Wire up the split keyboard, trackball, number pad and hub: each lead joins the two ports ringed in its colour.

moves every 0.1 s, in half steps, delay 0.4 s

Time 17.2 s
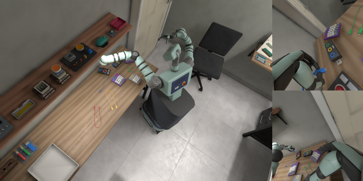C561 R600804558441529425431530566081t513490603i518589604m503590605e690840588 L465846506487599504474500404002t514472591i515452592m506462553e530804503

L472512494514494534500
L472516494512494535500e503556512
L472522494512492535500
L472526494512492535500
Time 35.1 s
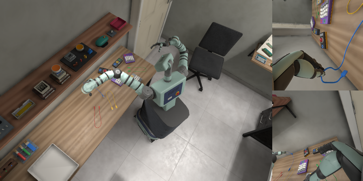C561 R580804529441529425431530566081t513490603i518589604m503590605e670840559 L423842447444574537445500416000t515465606i519458605m505462606e492806452

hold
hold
L500508493
L497522488499500498500e488514489
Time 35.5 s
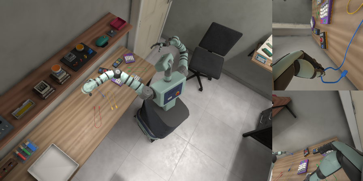C561 R580804529441529425431530566081t513490603i518589604m503590605e670840559 L423842447444574537445500416000t515465606i519458605m505462606e492806452

L492536479498500497500e484522482
L492546472497500495500
L495544463496502493500
L499538453496504493500
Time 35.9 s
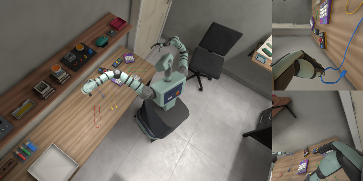C561 R580804529441528425431530566081t513490603i518589604m503590605e670840559 L423844446444574536445500416000t515465606i519458605m505462606e492807452

L500532448497504495500
L499530446494504494500
L500532448494506494500
L501534450496506493500
